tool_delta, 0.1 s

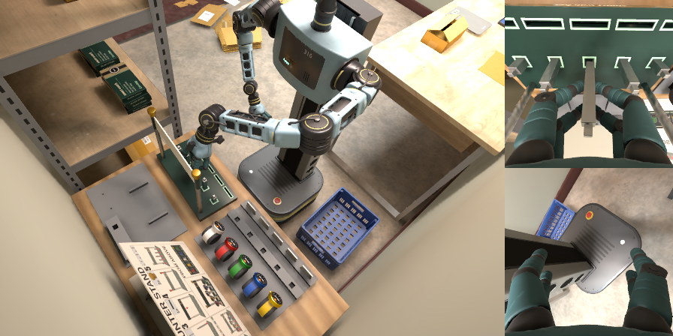R 169 1318 1068, 34 79 -51, -89 45 11, 112, tips 19 -66 131, 19 66 131, -19 66 131, -19 -66 131. L -124 939 573, -34 91 -25, 59 -1 -81, 8, tips 18 13 130, 19 -11 131, -19 -6 129, -19 4 128. Base. Camera 1880, 8 85 52, 100 -9 0

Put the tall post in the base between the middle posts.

R500500500500500500500t500500500i500500500m500500500r500500500 L500501501500500500492t500483492i499528484m500520488r500480488 B500500500
